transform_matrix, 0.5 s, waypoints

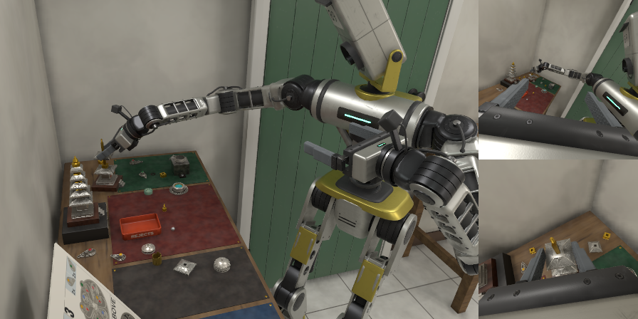R 441 -699 127, 50 -58 -64, -75 -66 1, 51. L 420 88 441, -25 -97 -7, -96 24 12, 110. Base. Camera 1077 398 750, -69 -56 -46, -65 75 6
right matrix: 0.432 -0.754 0.495 0.441 -0.479 -0.657 -0.583 -0.699 0.764 0.014 -0.645 0.127; gripper: 0.051
left matrix: 0.098 -0.964 -0.247 0.420 -0.096 0.237 -0.967 0.088 0.990 0.119 -0.070 0.441; gripper: 0.110
base: 0.000 0.000 0.000

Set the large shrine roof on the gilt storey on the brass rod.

right matrix: 0.430 -0.754 0.497 0.441 -0.478 -0.657 -0.583 -0.699 0.766 0.014 -0.643 0.097; gripper: 0.042
